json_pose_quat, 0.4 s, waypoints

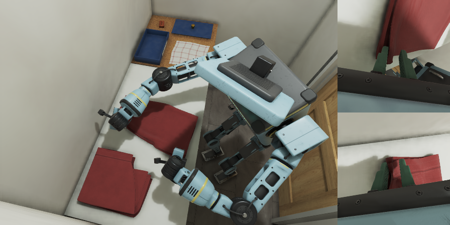R 690 -318 44, 5 -65 -76, -54 -65 53, 23. L 452 30 40, -42 -45 -79, -54 -57 62, 24. Base. Camera 660 348 1059, -22 -48 -85, -91 41 0
{"right": {"position": [0.690, -0.318, 0.044], "rotation": [0.327, 0.901, -0.257, 0.123], "gripper": 0.023}, "left": {"position": [0.452, 0.030, 0.040], "rotation": [0.302, 0.878, -0.350, -0.120], "gripper": 0.024}, "base": [0.000, 0.000, 0.000]}

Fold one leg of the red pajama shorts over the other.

{"right": {"position": [0.705, -0.293, 0.052], "rotation": [0.328, 0.901, -0.257, 0.123]}, "left": {"position": [0.473, 0.056, 0.047], "rotation": [0.303, 0.878, -0.350, -0.120]}}
